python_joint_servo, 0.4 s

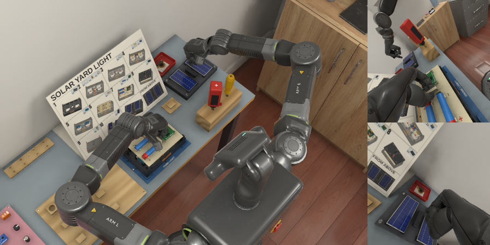R joints 106 67 -122 87 84 -35 21, 548 -432 912, 0 1 -100, 100 7 0, 0, tips 22 44 81, 18 46 124, 6 44 74, -10 40 66, -22 39 59. L joints 85 16 -95 92 93 -48 -17, 412 -103 910, 1 0 -100, 0 100 0, 3, tips 15 -38 124, 24 -56 125, 7 -57 125, -10 -43 56, -22 -42 51. Torso joints 300. Base. Camera -116 462 2347, 30 -41 -86, -73 -68 6
right.servo_j([1.849, 1.169, -2.131, 1.511, 1.463, -0.618, 0.369])
right.gripper.move(0.000)
right.move_thumb(0.022, 0.044, 0.081)
right.move_index(0.018, 0.046, 0.124)
right.move_middle(0.006, 0.044, 0.074)
right.move_ring(-0.010, 0.040, 0.066)
right.move_little(-0.022, 0.039, 0.059)
left.servo_j([1.492, 0.272, -1.654, 1.610, 1.629, -0.835, -0.302])
left.gripper.move(0.003)
left.move_thumb(0.015, -0.038, 0.124)
left.move_index(0.024, -0.056, 0.125)
left.move_middle(0.007, -0.057, 0.125)
left.move_ring(-0.010, -0.043, 0.056)
left.move_little(-0.022, -0.042, 0.051)
torso.move(0.300)
base.move(0.000, 0.000, 0.000)

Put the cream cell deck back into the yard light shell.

right.move_thumb(0.022, 0.045, 0.081)
right.move_index(0.017, 0.048, 0.124)
right.move_middle(0.006, 0.043, 0.075)
left.servo_j([1.494, 0.270, -1.663, 1.615, 1.612, -0.833, -0.290])
left.gripper.move(0.000)
left.move_thumb(0.017, -0.054, 0.118)
left.move_index(0.022, -0.049, 0.123)
left.move_middle(0.006, -0.050, 0.122)
left.move_ring(-0.011, -0.043, 0.056)
left.move_little(-0.021, -0.041, 0.052)
